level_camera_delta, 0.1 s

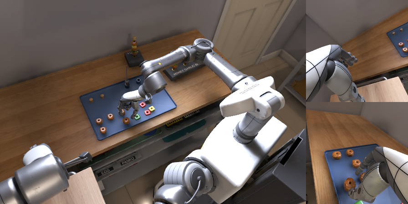R -66 915 589, -10 94 -32, -96 0 29, 22, tips 14 24 134, 16 78 136, 7 47 80, -11 44 71. L -239 643 223, 0 100 0, 69 0 -72, 104, tips 9 10 133, 25 -112 135, 6 -113 135, -11 -113 131. Camera 967, 5 80 59, 100 -6 0

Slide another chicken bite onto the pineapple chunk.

R496519493499498500501t500500500i500500500m500500500r500500500 L500500500
